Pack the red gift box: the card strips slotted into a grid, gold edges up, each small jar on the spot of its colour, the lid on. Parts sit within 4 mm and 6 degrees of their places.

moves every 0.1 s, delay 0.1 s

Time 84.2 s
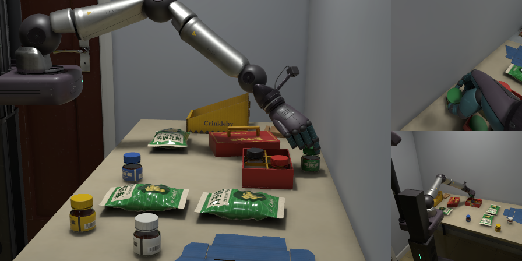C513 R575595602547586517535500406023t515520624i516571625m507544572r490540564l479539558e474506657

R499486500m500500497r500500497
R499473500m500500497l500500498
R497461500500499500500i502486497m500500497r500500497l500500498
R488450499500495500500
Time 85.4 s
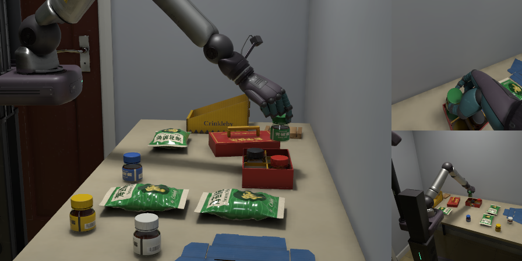C513 R554575602539586531562500422023t515520624i515571625m507545563r490542556l478541551e454472626

R496503501501498500500
hold
hold
hold
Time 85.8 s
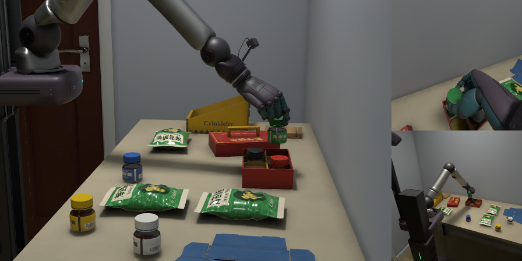C513 R553577602538586533564500423023t515520624i515571625m507545563r490543556l478541551e452472621

hold
hold
hold
R499499501
hold
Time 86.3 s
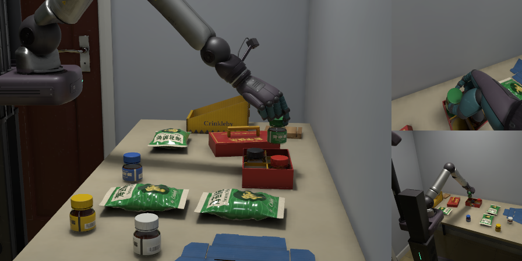C513 R553577602538586533564501423023t515520624i515571625m507545563r490543556l478541551e452472621

hold
R500500500
R501503500
R501510500
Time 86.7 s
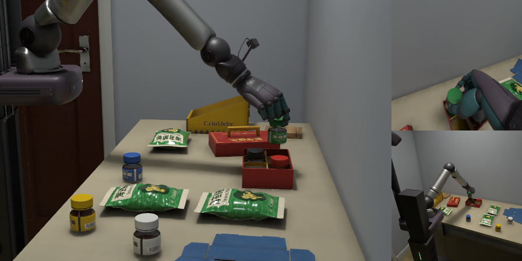C513 R553577602538586533564501423023t515520624i515571625m507545563r490543556l478541551e452472621

R500518500
R499525500
R498529500
R499528500
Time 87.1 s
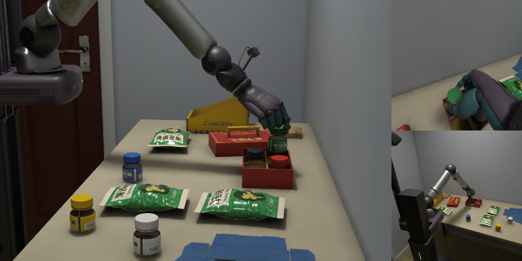C513 R553585602538586533564501423023t515520624i515571625m507545563r490543556l478541551e455477619

R499525500
R499519500
R498513500
R498508500
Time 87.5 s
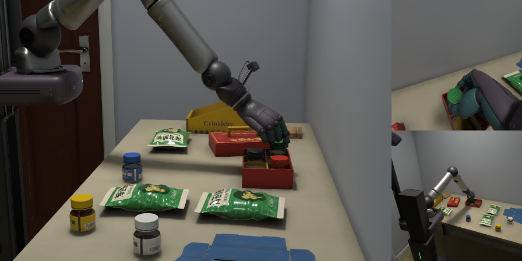C513 R554593602538586533564501424023t515520624i515571625m507545563r490543556l478541551e457482617

R499505500
hold
hold
hold
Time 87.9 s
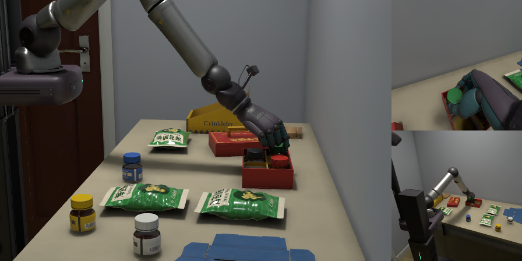C513 R554594602539586533564500424023t515520624i515571625m507545563r490543556l478541551e458484616

Rt501511498i502489498
R499498500t500504499i500496499
R499496500t500499500i500501500
R499492501t500497500i500503500
R499483501t500495500i500505500
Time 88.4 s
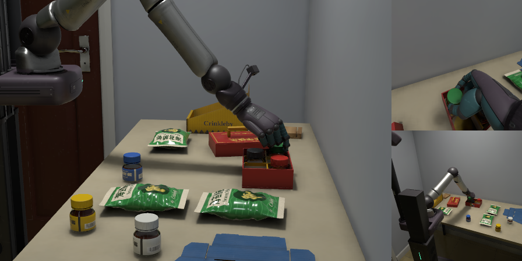C513 R554594602538586533564501423026t515518624i515573626m507545563r490543556l478541551e458483616

R496475500500501500500t500487500i500514500m500499505r500500503l500500503
R484470498499505500500t500491500i500512500m500499506r500499504l500499503
R469469495499511500500t500495500i500507500m500500506r500498507l501498506
R453475493499517501500m499500506r500499504l500499504
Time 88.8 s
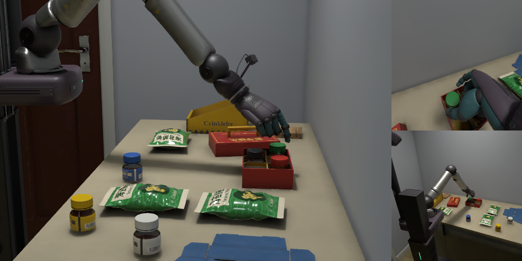C513 R551586602540586531562500421042t515508624i515585626m507544568r490542559l478541553e456478619

R442483490499521501500m499499505r500501503l500500503
R436491489499523501500r500500502l500500502e489474550
R434495488499524501500m500500502e491480549
R434497489500524501500e492485547
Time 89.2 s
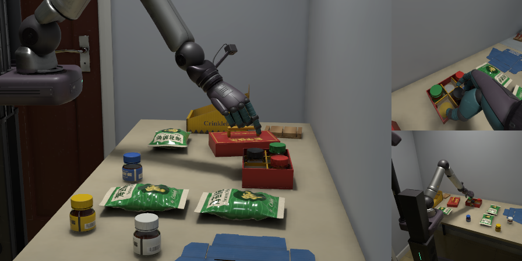C513 R532580598545587520541500409042t515508624i515585626m506543573r490541564l478540558e451466634

R434498489500524502500r500499502l500500501e493489543
R434500489499524502500
R434500488499524502500
R434500488499524502500
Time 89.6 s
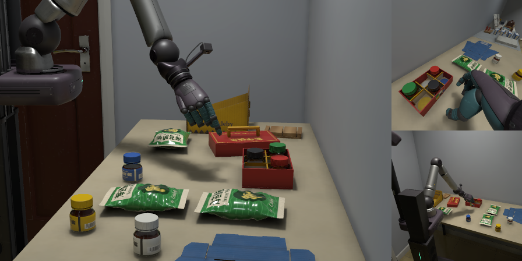C513 R509580594548588506513500401042t515508624i515585626m506544574r490540566l478540559e447461648

R434500488500524502500
R434501489500524502500
R435501489500524502500
R435503488500524502500
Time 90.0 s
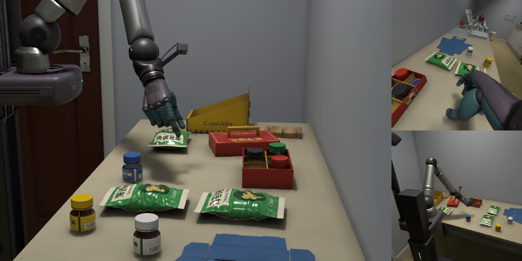C513 R487580589546588493485500401042t515508624i515585626m506544574r490540566l478540559e445459659

R436506488500524502500
R443510489500521502500
R454514492500517501500
R468516494500512501500
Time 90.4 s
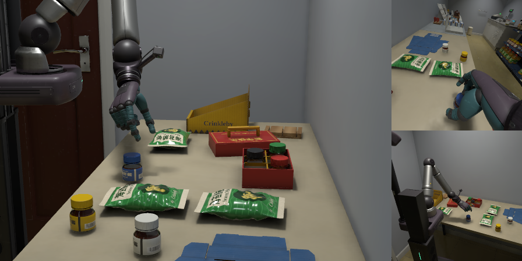C513 R466582585541589481459500409042t515508624i515585626m506544574r490540566l478540559e446461665

R481515496
R491510498
R496505499500501500500
hold
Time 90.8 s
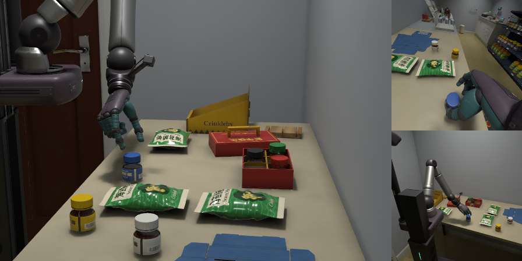C513 R460586584539589478452499412042t515508624i515585626m506544574r490540566l478540559e450464662

hold
hold
R500508499501500500500t500505500i500496500
R500517498
R500522497i500496500
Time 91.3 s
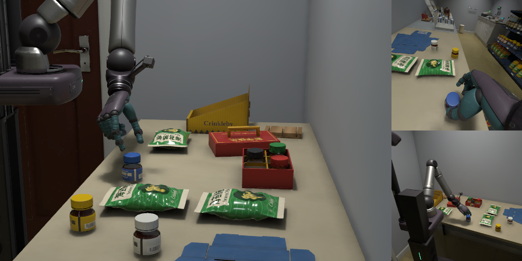C513 R460588584539589478451500413039t515510624i515583626m506544574r490540566l478540559e451465661

R499522498t500504500i500496500
R499516498i500495500
R499510499t500503500i500495500
Rt500504500i500494500
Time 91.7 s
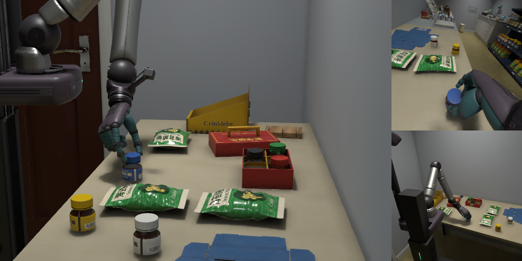C513 R460595583539590478451500413032t515514624i515578626m506544574r490540566l478540559e456470655

R499501500i500494500
Rt500504500i500494500
Rt500504500i500494500
Rt500504500i500498500
Rt501504499i501493498
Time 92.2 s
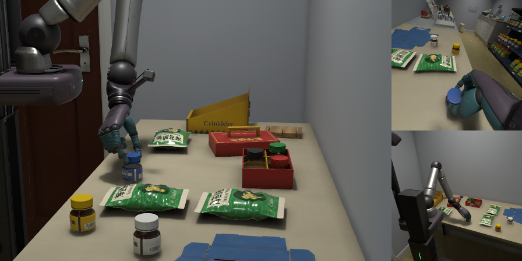C513 R460596583539590478451500413025t515518625i515572626m506544574r490540566l478540559e457471654

Rt501510498i501488497m500500497r500500497l501500498
R499499500t501514497i502484496
R499494500m500500497r500500497l501501497
R499486500t501515498m500500497r500500497
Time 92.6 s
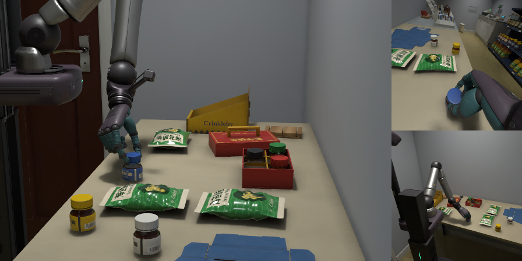C513 R460595583539590478451500413023t515519624i515571625m506544571r490540563l479540557e457470655

R499474499m500500497r500500497l500500498
R500466499m500500497r500500497l500500498
R506466499500501500500
R513472499500502499500t502515497m500500497r500500497l500501498
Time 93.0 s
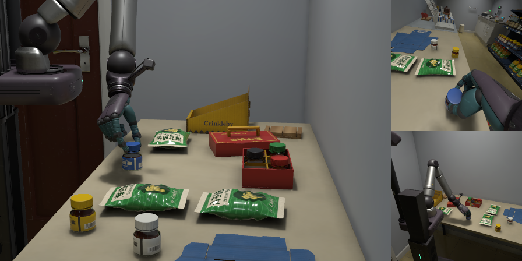C513 R460587583539590478451500413023t514519624i515571625m506544568r490540560l479540554e452466659

R519477499500502499500
R520480498500502499500m500500497r500501498l500501498
R521480497500503500500
R534481495500505500500m500501498r499501499l500501498
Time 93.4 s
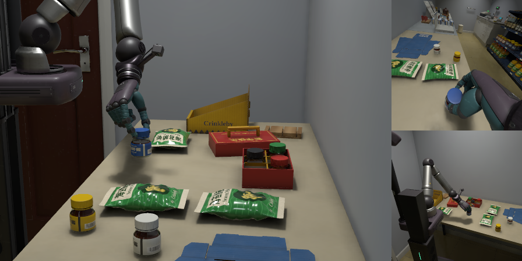C513 R467578582539589477449500414023t515519624i515571625m506544564r491541557l478541552e444460664

R550483494500507500500
R562487494501509500500
R566492494501510500500r500502499
R567496494501510500500
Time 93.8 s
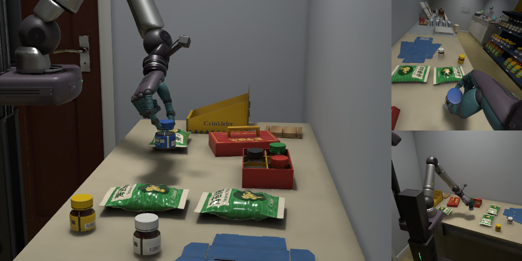C513 R484574580537589474442500419023t515519624i515571625m506545563r490541557l478542551e442457655

R567498494500509500500
R567499494500509499500e532532486
R567500494500509499500e534537487
R567501494500509499500
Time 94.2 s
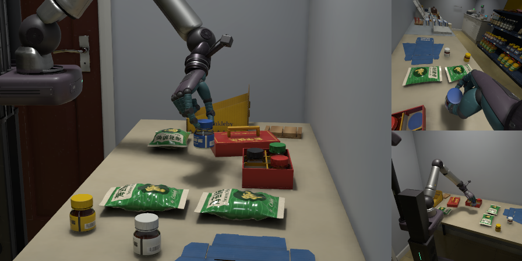C513 R507573578533589470432500426023t515519624i515571625m506545563r490543556l478542551e452465648

R565501494500508499500e532544477
R556503494500507499500e528543476
R545504494500506499500e522540477
R530506496500504499500e517532482
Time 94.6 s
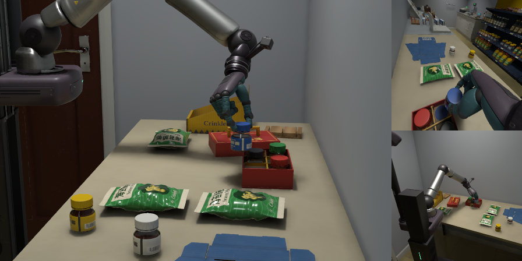C513 R531575576529590467425500434023t515519624i515571625m506545563r490543556l478542551e465483640

R519506498e510522487
R508504499500501499500
hold
hold
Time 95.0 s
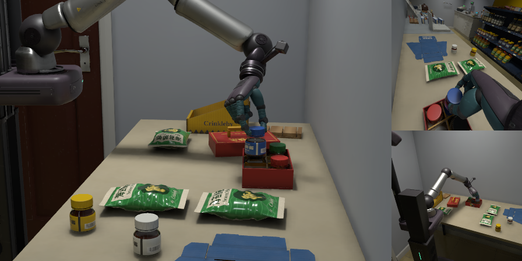C513 R536577575529590466423500436023t515519624i515571625m506545563r490543556l478542551e467488637

hold
R499500498
R500503497
R499510497
